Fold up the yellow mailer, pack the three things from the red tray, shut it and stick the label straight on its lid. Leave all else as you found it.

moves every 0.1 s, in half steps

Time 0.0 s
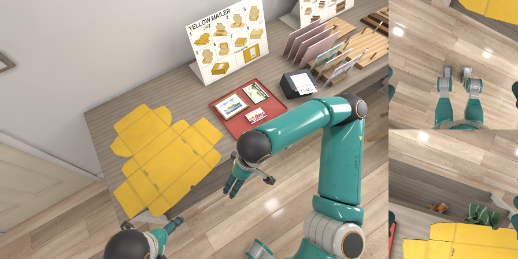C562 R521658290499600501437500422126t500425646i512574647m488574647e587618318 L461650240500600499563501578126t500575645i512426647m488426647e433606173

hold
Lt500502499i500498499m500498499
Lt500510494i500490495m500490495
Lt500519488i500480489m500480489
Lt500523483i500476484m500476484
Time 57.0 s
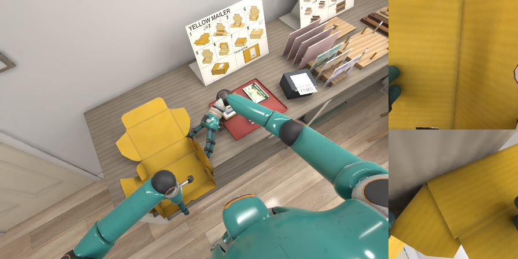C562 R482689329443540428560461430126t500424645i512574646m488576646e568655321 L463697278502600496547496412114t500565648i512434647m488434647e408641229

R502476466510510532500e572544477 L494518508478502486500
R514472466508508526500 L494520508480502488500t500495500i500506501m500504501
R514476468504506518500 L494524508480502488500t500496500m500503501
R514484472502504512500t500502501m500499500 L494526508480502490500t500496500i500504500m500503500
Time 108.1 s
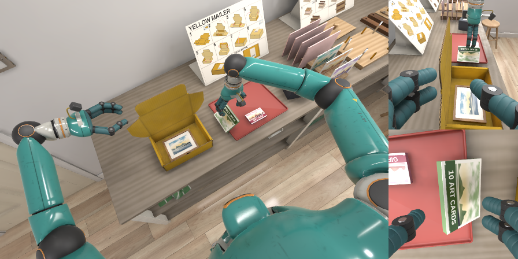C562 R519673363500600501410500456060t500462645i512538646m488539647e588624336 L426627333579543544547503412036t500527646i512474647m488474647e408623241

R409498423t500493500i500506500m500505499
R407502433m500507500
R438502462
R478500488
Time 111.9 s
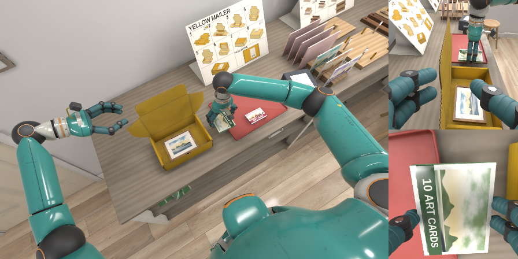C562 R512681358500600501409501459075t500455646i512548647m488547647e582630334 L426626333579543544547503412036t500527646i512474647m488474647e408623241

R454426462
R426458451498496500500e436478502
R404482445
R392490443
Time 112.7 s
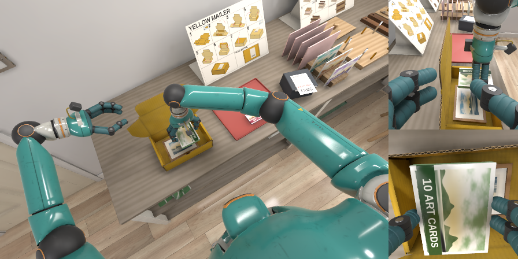C562 R470673339500600499410500457075t500455646i512548647m488547647e546624328 L426627333579543544547503412036t500527646i512474647m488474647e408623241

R434510477
hold
R500500502
hold
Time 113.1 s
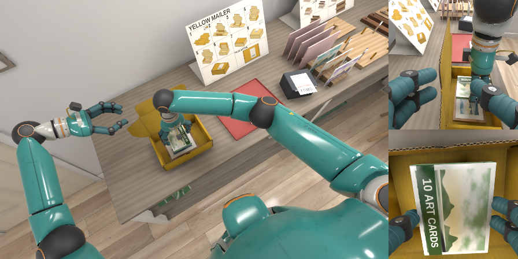C562 R465674337500600500410500457075t500455646i512548647m488547647e538623324 L426626333579543544547503412036t500527646i512474647m488474647e408623241

R500506500
R498542504
R500578508500498500500
R500582506
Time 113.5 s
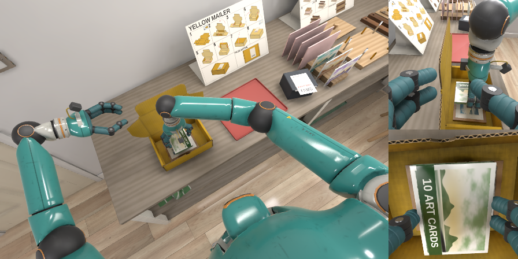C562 R465685338500600500410500456075t500455646i512548647m488547647e538627323 L425627333579543544547503412036t500527646i512474647m488474647e408623241

R500564504
R500546502
R500532500
R500516500
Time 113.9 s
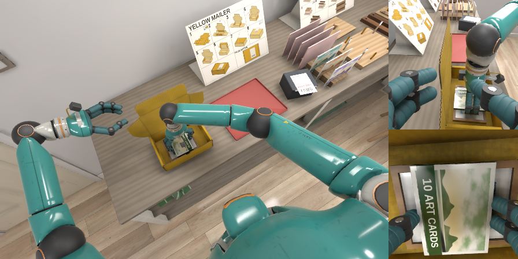C562 R465694338500600500410500456075t500455646i512548647m488547647e537632320 L426627333579543544547503412036t500527646i512474647m488474647e408623241

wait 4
Rt500507500i500495500m500495500
Rt500499500i500500501m500500501
Rt500498500i500502500m500502500
Rt500498500i500502500m500502500
R500500500
Rt500498500i500503500m500503500
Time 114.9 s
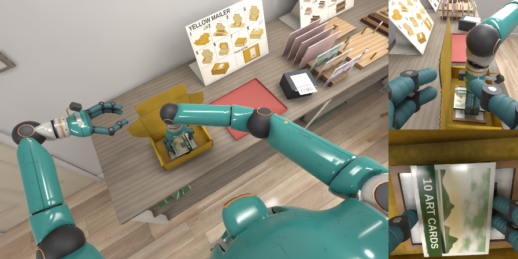C562 R465694338500600500410500456080t500453646i512550647m488550647e538632320 L426627333579543544547503412036t500527646i512474647m488474647e408623241

Rt500493500i500504500m500503500
Ri500502500
hold
hold
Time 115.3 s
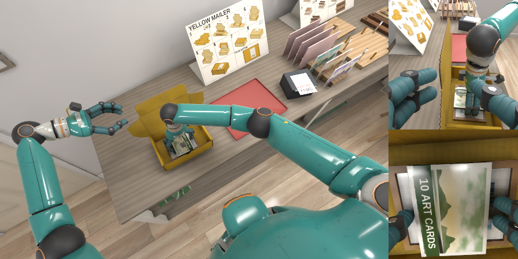C562 R465694338500600500410500456089t500447646i512553647m488552647e538632320 L426627333579543544547503412036t500527646i512474647m488474647e408623241

hold
hold
R500476498
R502434498
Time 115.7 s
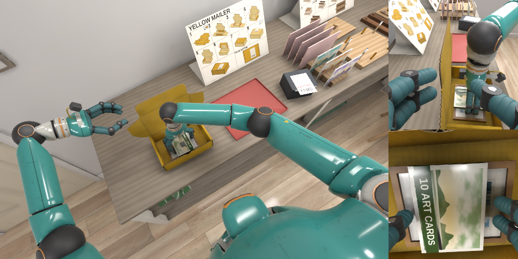C562 R465690338500600500410500456089t500446646i512553647m488552647e538632321 L425627333579543544547503412036t500527646i512474647m488474647e408623241

R514406502e518456528
R536406508500500498500e536456536
R560426516t500499500i500501500m500502500
R578458523
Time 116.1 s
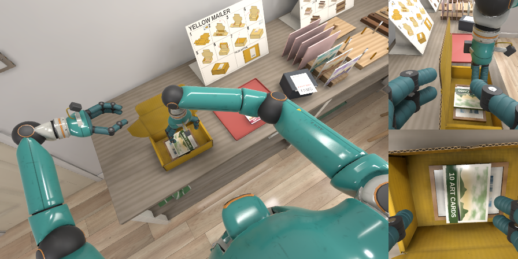C562 R474672340500600501410500456090t500446646i512553647m488553647e545624328 L425627333579543544547503412036t500527646i512474647m488474647e408623241

R594482529t500498500i500503500m500503500
R606490533
R614492535t500497500i500503500m500502500
R618494535
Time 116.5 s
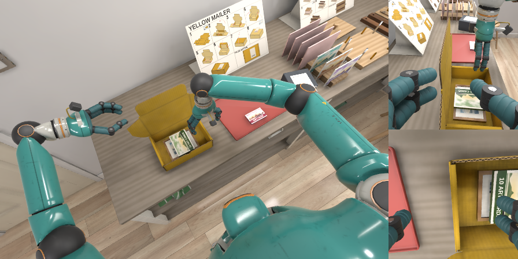C562 R497670347500600500410500456095t500443646i512556647m488555647e567625335 L426627333579543544547503412036t500527646i512474647m488474647e408623241

R618496533t500497500i500502500m500502500
R618498533
R616500533i500502500m500502500
R616502535
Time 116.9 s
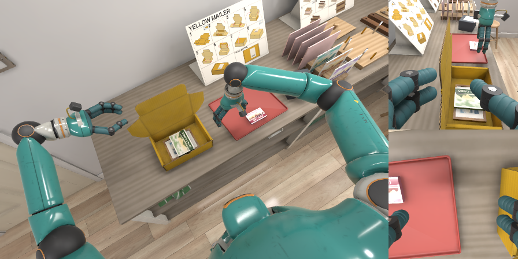C562 R523670354500600500410500456099t500441646i512557647m488557647e591625335 L426627333579543544547503412036t500527646i512474647m488474647e408623241

R614506533500500500500
R614514533e602480477
R614522533
R614528533
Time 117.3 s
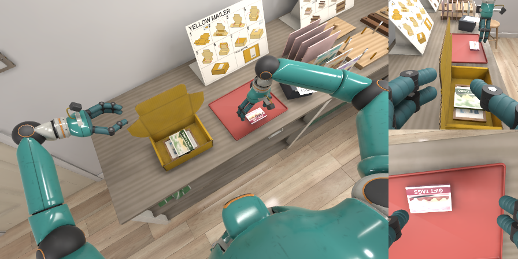C562 R548673360500600500410500456099t500441646i512558647m488557647e613622330 L426627333579543544547503412036t500527646i512474647m488474647e408623241

R588524523
R544512510
hold
hold
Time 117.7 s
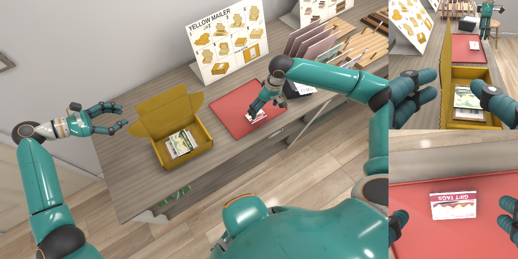C562 R556675362500600500410500456100t500441646i512558647m488557647e622620326 L425627333579543544547503412036t500527646i512474647m488474647e408623241

hold
R490546522
R480588540t500499500i500501500m500501500
R482596532
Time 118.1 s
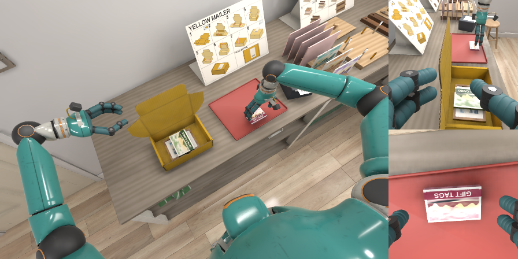C562 R554687367500600500410500456100t500441646i512558647m488558647e617625327 L426627333579543544547503412036t500527646i512474647m488474647e408623241

R490572518
R498554506
R500538500
R500520500
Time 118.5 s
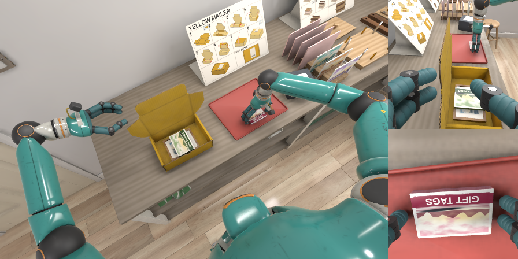C562 R553697369500600500410500456101t500440646i512558647m488558647e614631327 L426626333579543544547503412036t500527646i512474647m488474647e407623241

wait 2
Ri500500499m500501499
Rt500503500i500497500m500498500
Rt500505500i500498500
Rt500510501i500494501m500494501
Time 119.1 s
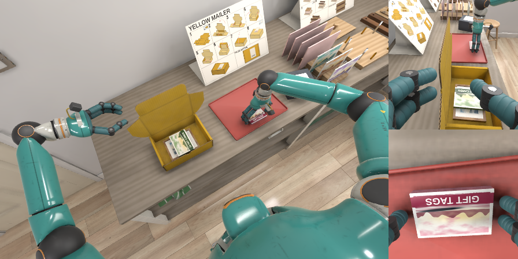C562 R553697369501600501410501456101t500440645i512558647m488558647e614631327 L426627333579543544547503412036t500527646i512474647m488474647e408623241

Rt500514501i500491501m500491501
Rm500491501
Rt500512501i500493501m500492501
Rt500510500i500494500m500494500
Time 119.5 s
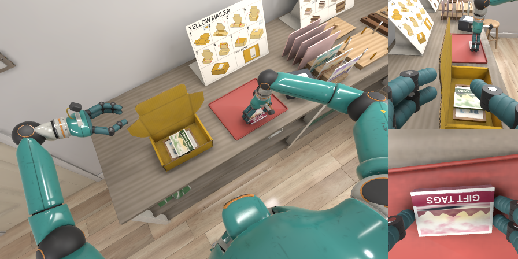C562 R553697369501600501410501456085t500449646i512552647m488552647e614631327 L426627333579543544547503412036t500527646i512474647m488474647e408623241

Ri500494500m500494500
Rt500509500i500494500m500494500
Rt500510500i500493500m500492500
Rt500510499i500492500
Rt500511499i500492500m500491500
R500504498
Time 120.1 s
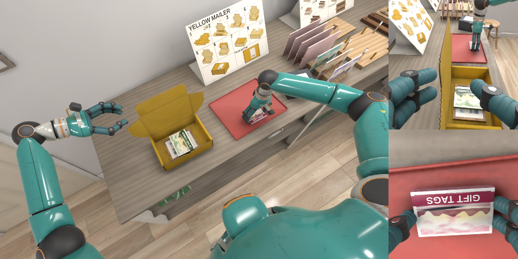C562 R553697369500600500410500456081t500452646i512549647m488550647e614631327 L426627333579543544547503412036t500527646i512474647m488474647e408623241

R502492498
R500474496
R492440490
R480418480
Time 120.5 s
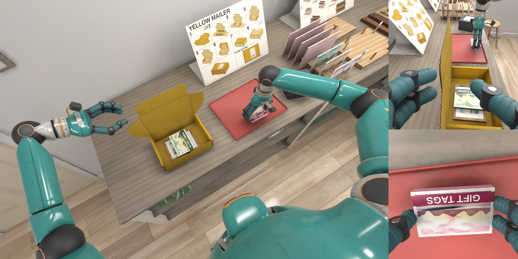C562 R552689367500600500410500456081t500452646i512549647m488549647e615629327 L426626333579543544547503412036t500527646i512474647m488474647e407623241

R452412472
R424422465
R404444461
R392466461
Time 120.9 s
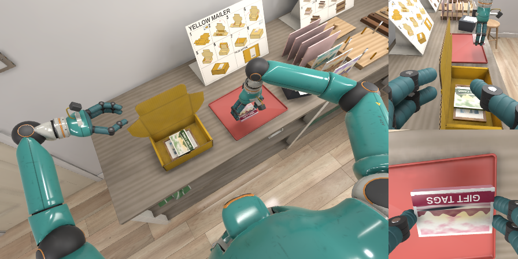C562 R535674360500600500410500456081t500452646i512549647m488549647e606625332 L426627333579543544547503412036t500527646i512474647m488474647e408623241

R384484463
R380492467
R378498467
R378500465
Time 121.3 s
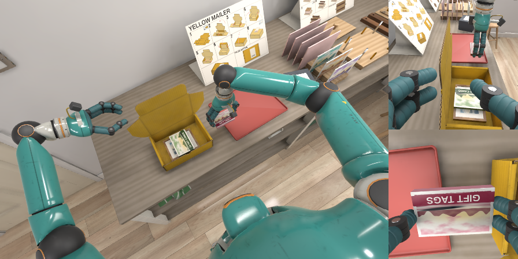C562 R509672353500600500410500456081t500452646i512549647m488549647e583627336 L426627333579543544547503412036t500527646i512474647m488474647e407623241

R380500461e388494493
R382502459500500500500
R382504457
R382508455
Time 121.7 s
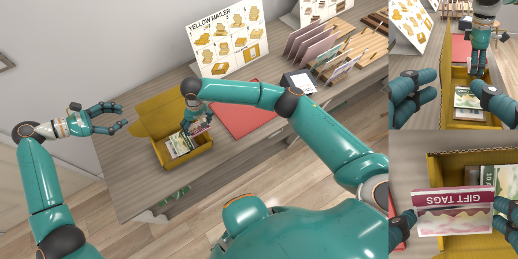C562 R483673345501600500410501456081t500452646i512549647m488549647e559625333 L426627333579543544547503412036t500527646i512474647m488474647e408623241

R382508455
R392508455
R434506471
R478502490
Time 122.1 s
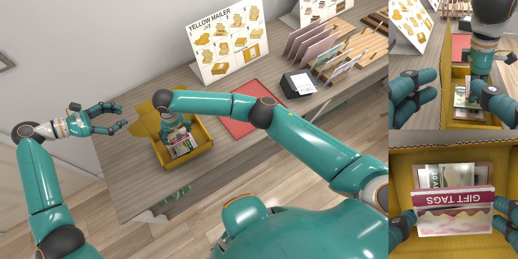C562 R465674337501600500410501456081t500452646i512549647m488549647e538623324 L425627333579543544547503412036t500527646i512474647m488474647e408623241

hold
hold
hold
hold
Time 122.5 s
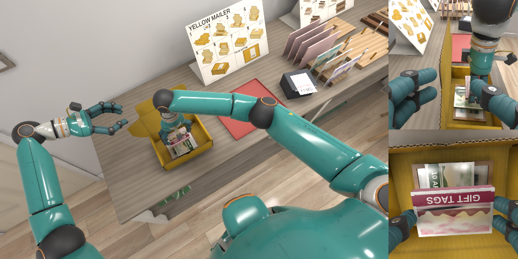C562 R465674338500600500410500456081t500452646i512549647m488549647e538623324 L426627333579543544547503412036t500527646i512474647m488474647e408623241

R500536502
R500568504
R500572502
R498552502500500502500
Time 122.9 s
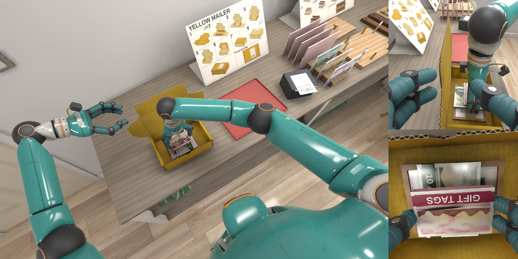C562 R465686338500600500410500456081t500452646i512549647m488549647e538628322 L426627333579543544547503412036t500527646i512474647m488474647e408623241

R500536502
R500526500
hold
hold
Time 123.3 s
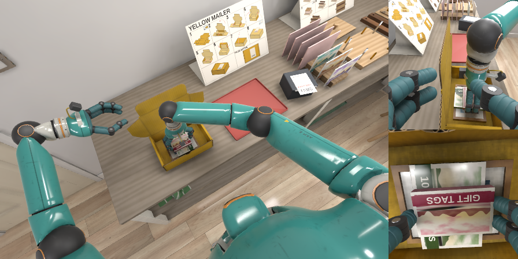C562 R465691338500600500410500456081t500452645i512549647m488549647e538631321 L426627333579543544547503412036t500527646i512474647m488474647e408623241

hold
Rt500506500i500496500m500495500 L516512534498504500500t500497500i500502500m500502500
Rt500501500i500499500m500499500 L534524564496508498500t500493498i500505499m500505499
Rt500498500i500502500m500502500 L550530562t500498500i500501500m500501500
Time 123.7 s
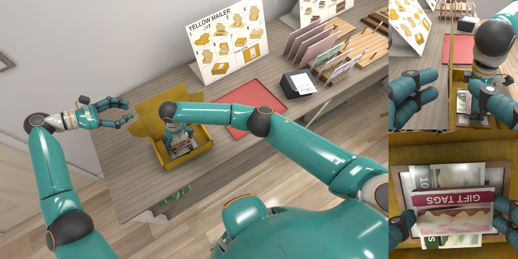C562 R465691338500600500410500456082t500451645i512550647m488550647e538631321 L430630341581542540544501410029t500523645i512477646m488477646e413620249

Rt500497500i500503500m500503500 L554528540t500491497i500507498m500507498
R500498498t500496500i500504500m500504500 L550528524t500499501i500502501m500502501
R500496496t500493500i500505500m500505500 L544524520t500497501i500504501m500504501
R506482490m500503500 L528516514t500502501i500499501m500499501
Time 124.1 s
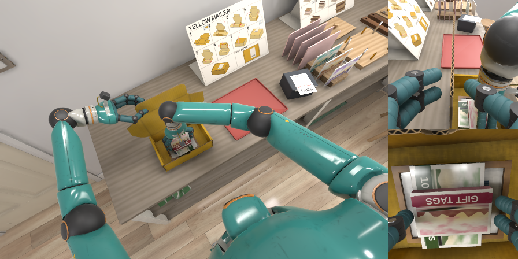C562 R465690338500600500410500456092t500445646i512555647m488555647e538631321 L440635346581543540544501410023t500520645i512480647m488480647e417624254

R514470478m500502500 Lt500490497i500508498m500508498
R524476454e530502518 L502500500t500499500i500501500m500501500
R532490436 Lt500494498i500506498m500506498
R528498446 L500500500t500504502i500499501m500498501
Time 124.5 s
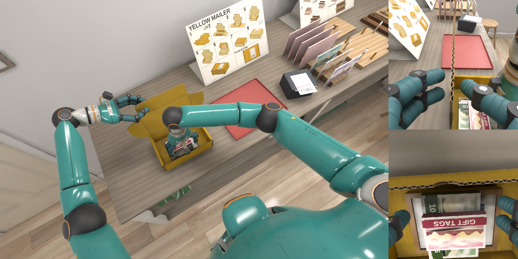C562 R470686327499600501410500456096t500443646i512556647m488556647e544632324 L441635347581543540544501410015t500516644i512484646m488484646e417625254

R518500466498500498500 Lt500499502i500503501m500503501
R508500486 Lt500499502i500503501
Lt500496500i500505500m500504500
Lt500494500i500505500m500506500
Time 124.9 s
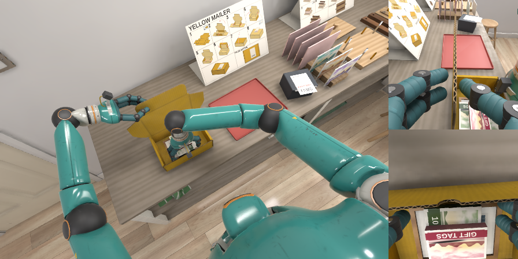C562 R472686325500600500410500456096t500443646i512556647m488556647e546634325 L441635347581543540544501410011t500514646i512487647m488486647e418625254

Lt500494500i500505500
Ri500500499 Lt500495500i500505500m500505500
Lt500494500i500505500m500506500
Li500505500m500506500
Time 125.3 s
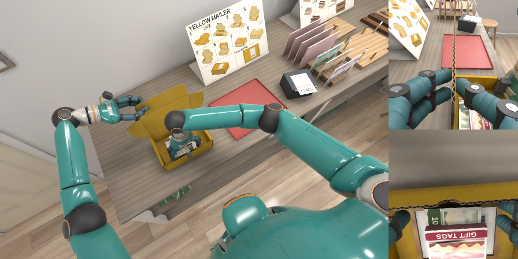C562 R472686325500600500410500456096t500443646i512556646m488556647e546634325 L441635347581543540544501410000t500509646i512491647m488492647e417625254

Ri500501500 Lt500494497i500504498m500504498
Lt500485491i500512494m500510494
Lt500477485i500518490m500517490
Lt500476485i500519490m500518490
L500500498504500502500t500476486i500520490m500519491
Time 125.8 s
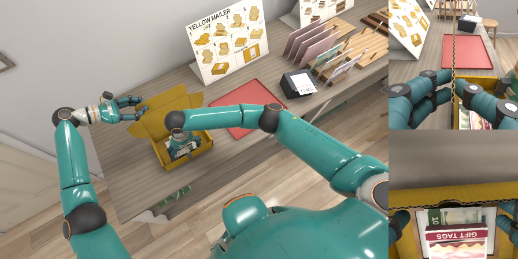C562 R472686325500600500410500456096t500443646i512557646m488556647e546634325 L441636347581543540544501410000t500507645i512493646m488493646e417625254

L504502486520500510500
L510504472538500518500
L514506464548498522500m500518491
L514510462556498528500e473562414
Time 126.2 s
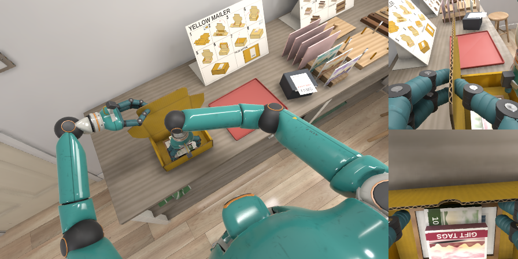C562 R472686325500600500410500456096t500443646i512557646m488556647e546634325 L443636342576540550543526414000t500507645i512492647m488494646e412634243

L514518460572500539500e483570408
L512526464582502545500i500522488m500516491e499582412
L508534472586500547500e521590424
L502542484584500547500i500526486m500515492
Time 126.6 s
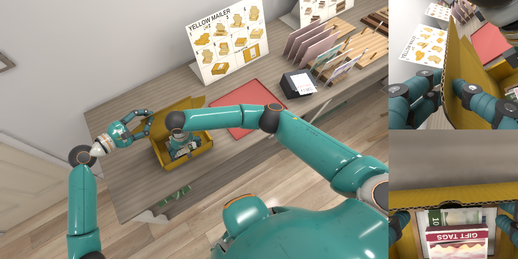C562 R472686325500600500410500456096t500443646i512557646m488556647e546634325 L447638336567525570528578445000t500506644i512489648m488495646e412650225

L496548492584500547500
L494554498582500545500e598608491
Ri500499501 L492552500578500543500t500479487i500525487m500518490e622602517
L494552504574500541500e608572527
